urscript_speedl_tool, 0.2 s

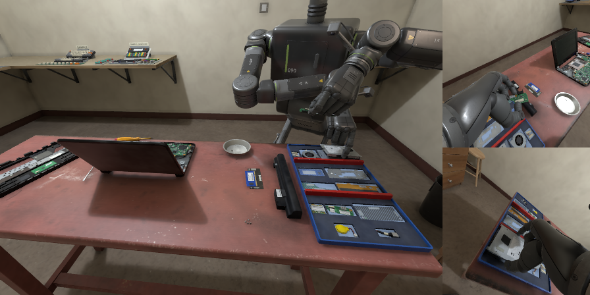R 383 365 550, -2 99 -12, -12 -12 -98, 44, tips 15 7 125, 15 88 125, 6 45 62, -10 43 56, -22 42 51. L 234 212 498, -46 86 22, 42 0 91, 10, tips 17 -29 107, 18 -63 108, 7 -44 67, -10 -41 60, -22 -41 54. Base. Camera 399, -1 54 84, 100 2 0

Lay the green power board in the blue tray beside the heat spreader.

speedl(in_tool([0.000, 0.000, 0.000, 0.00, 0.00, 0.00]), a=5) # right
rq_move(140) # right
set_thumb([-0.004, -0.050, 0.001]) # right
set_index([-0.002, 0.045, 0.000]) # right
set_middle([0.000, 0.000, 0.000]) # right
set_ring([0.000, 0.000, 0.000]) # right
set_little([0.000, 0.000, 0.000]) # right
speedl(in_tool([0.000, 0.000, 0.000, 0.00, 0.00, 0.00]), a=5) # left
rq_move(238) # left
set_thumb([0.000, 0.000, 0.000]) # left
set_index([0.000, 0.000, 0.000]) # left
set_middle([0.000, 0.000, 0.000]) # left
set_ring([0.000, 0.000, 0.000]) # left
set_little([0.000, 0.000, 0.000]) # left
set_base([0.000, 0.000, 0.00])
